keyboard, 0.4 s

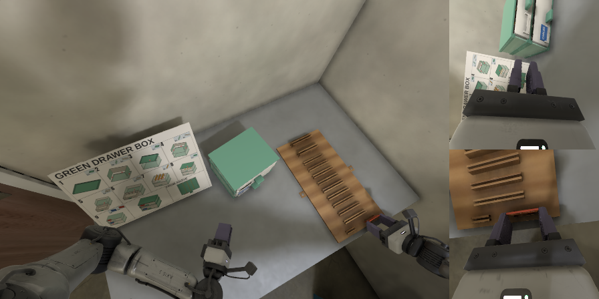R 549 783 60, -30 74 60, 90 0 44, 50. L 1 680 35, 24 26 93, 19 93 -31, 13. Base. Head 17 66. Camera 815, 0 91 41, 100 0 0

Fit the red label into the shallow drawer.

R> r10 x5
